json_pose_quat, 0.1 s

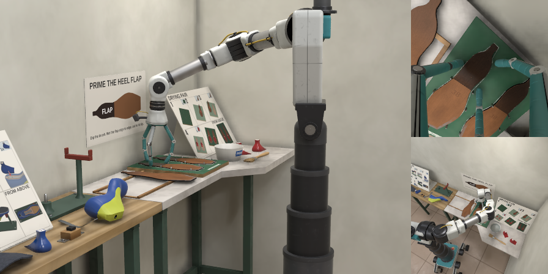R 602 -360 30, 7 -1 -100, -8 -100 1, 74, tips 0 -44 199, 37 21 199, -38 21 199. Base. Camera -24 1996 543, 18 -97 -17, -98 -18 -1
{"arm": {"position": [0.602, -0.360, 0.030], "rotation": [0.006, 0.998, -0.042, 0.036], "gripper": 0.074, "thumb": [0.000, -0.044, 0.199], "index": [0.037, 0.021, 0.199], "middle": [-0.038, 0.021, 0.199]}, "base": [0.000, 0.000, 0.000]}

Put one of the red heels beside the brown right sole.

{"arm": {"position": [0.602, -0.360, 0.047], "middle": [-0.038, 0.021, 0.200]}}
